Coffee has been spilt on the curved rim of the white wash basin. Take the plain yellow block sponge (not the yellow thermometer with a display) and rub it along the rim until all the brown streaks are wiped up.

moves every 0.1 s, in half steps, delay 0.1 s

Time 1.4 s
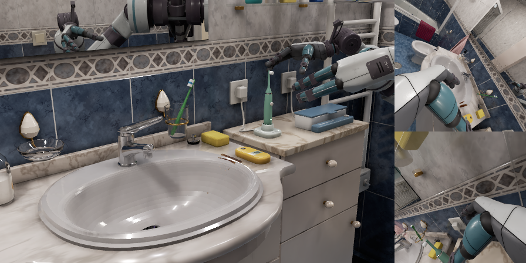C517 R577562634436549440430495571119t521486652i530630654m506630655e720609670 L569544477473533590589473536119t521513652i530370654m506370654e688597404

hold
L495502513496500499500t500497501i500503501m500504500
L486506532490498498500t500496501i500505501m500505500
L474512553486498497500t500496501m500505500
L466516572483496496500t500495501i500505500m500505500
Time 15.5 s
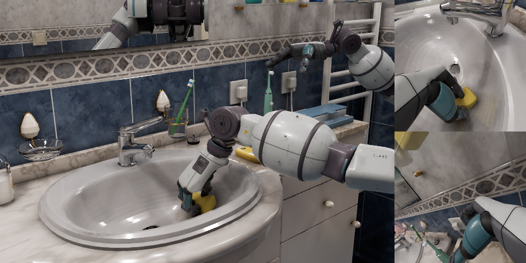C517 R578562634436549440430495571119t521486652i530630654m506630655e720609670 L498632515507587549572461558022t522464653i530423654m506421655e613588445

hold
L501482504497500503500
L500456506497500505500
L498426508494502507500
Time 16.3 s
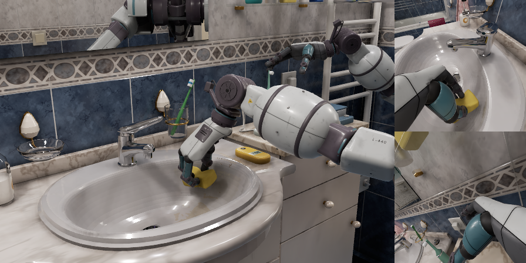C517 R578562634436549440430495571119t521486652i530630654m506630655e720609670 L498608518500590543575472560022t522464653i530423654m506421655e608581443

L514410561494500509500e466476529
L524438586492500508500e468488546
L530462604492502508500e471496557
L531484613492502508500e475504566
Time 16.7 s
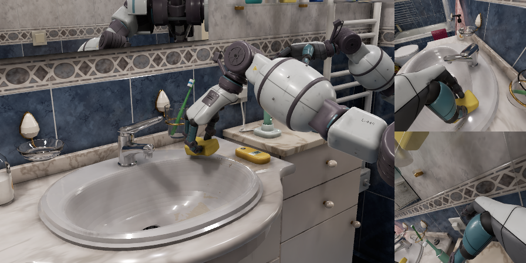C517 R578562634436549440430495571119t521486652i530630654m506630655e719609670 L502593534494592539577480561022t522464653i530423654m506421655e602578451

L533494614492500508500e478508571
L533498614494500509500e480508573
L533496614494500509500e481506576
L533496614494500509500e482502580
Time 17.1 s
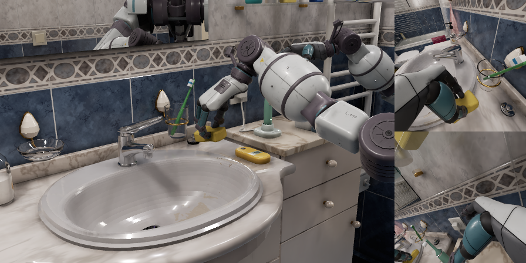C517 R577562634436549441430495571119t521486652i530630654m506630655e719609670 L508592557488593534578488562022t522464653i530423654m506421655e598579466

L533502614494500509500e485502583
L527520608494500509500e490506582
L517544597492502508500e498512576
L503562569494502507500e505516555
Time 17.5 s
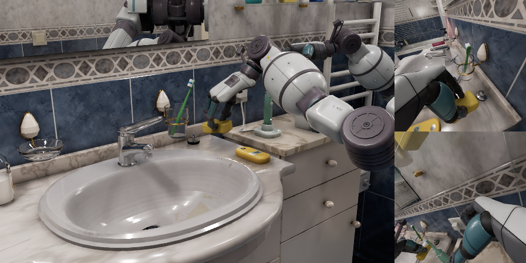C517 R578562634436549440430495571119t521486652i530630654m506630655e720609670 L514597579482594529578496562022t522464653i530423654m506421655e596580483

L492564541496500507500e508516533
L489554518
L492536508500500502500
L497514503
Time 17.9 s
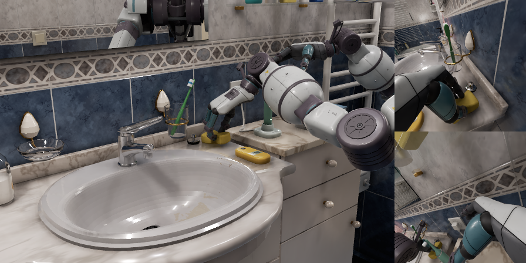C517 R577562634436549440430495571119t521486652i530630654m506630655e720609670 L512607585479594527578500562022t522464653i530423654m506421655e597583488

L500506502
hold
hold
Lt499503500i500496501m500497500
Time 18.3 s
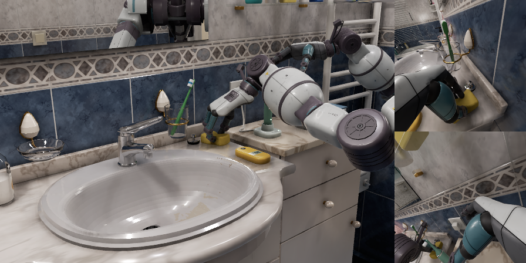C517 R578562634436549440430495571119t521486652i530630654m506630655e720609670 L512608585479594527578500562022t522464653i530423654m506421655e597583488

L500500498t499518502i500480503m500482502
L500498498t499534501i500462502m500466501
Lt500536499i500462499
L500496500i500471496m500478498
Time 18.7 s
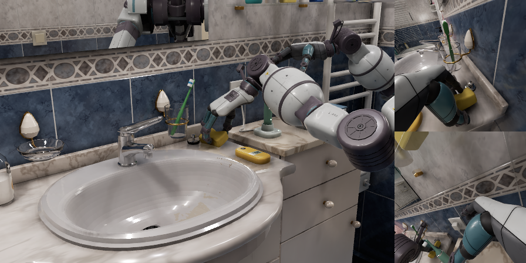C517 R578562634436549440430495571119t521486652i530630654m506630655e720609670 L512607585479594527578500562084t521495655i530389657m506391656e597583488

L500494500i500489497m500488498
L502488499i500498500
L505482495
L509464488m500499500
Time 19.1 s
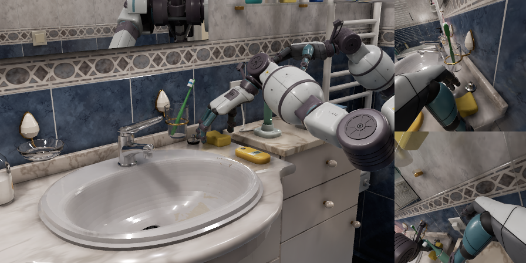C517 R577562634436549440430495571119t521486652i530630654m506630655e719609670 L513605584479594527578500562107t521506653i530378655m506379654e597583487

L515446481i500501500e490482481
L522426470e486476474
L528416464e487476470
L531420460e489480470
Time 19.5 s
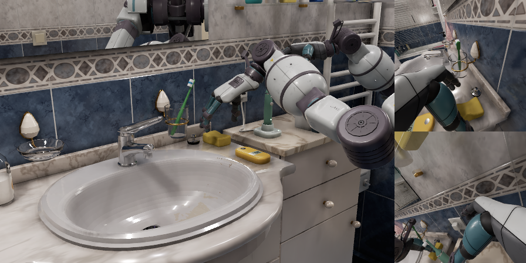C517 R577562634436549440430495571119t521486652i530630654m506630655e720609670 L517591579479594527578500562106t521506653i530379655m506379654e595579482

L530428462e491480471
L524446469
L518462478
L510482486
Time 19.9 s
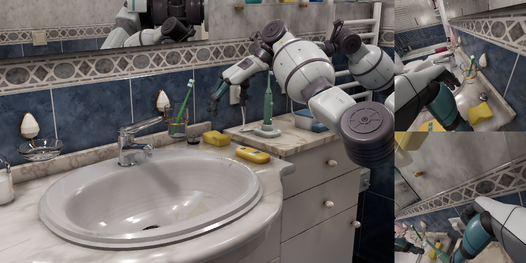C517 R578562634436549440430495571119t521486652i530630654m506630655e720609670 L522579572479594527579500562106t521506653i530379655m506379654e594576477

L503494495
hold
hold
hold
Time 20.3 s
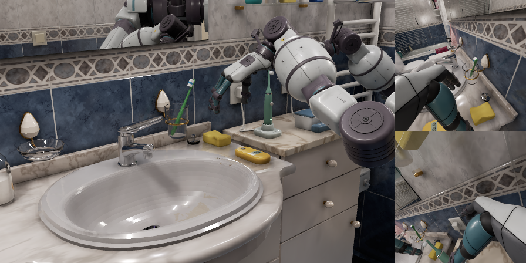C517 R577562634436549440430495571119t521486652i530630654m506630655e719609670 L522579572479594527578500562106t521506653i530379655m506379654e594576477

hold
hold
hold
hold
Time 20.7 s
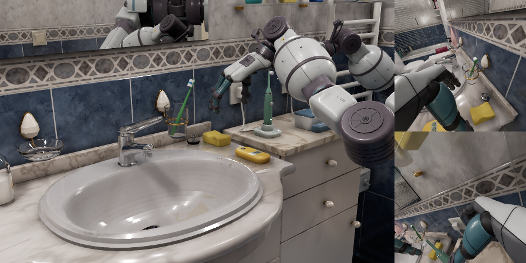C517 R577562634436549440430495571119t521486652i530630654m506630655e719609670 L523579572479594527578500562106t521506653i530379655m506379654e594576477

hold
hold
hold
hold
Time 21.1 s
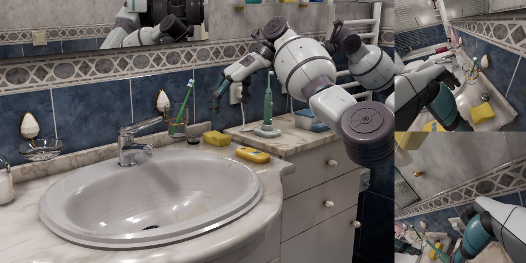C517 R577562634436549440430495571119t521486652i530630654m506630655e719609670 L523579572479594527578500562106t521506653i530379655m506379654e594576477

hold
hold
hold
hold
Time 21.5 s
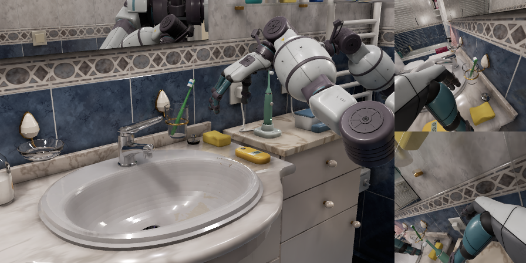C517 R577562634436549440430495571119t521486652i530630654m506630655e719609670 L523579572479594527578500562106t521506653i530379655m506379654e594576477

done
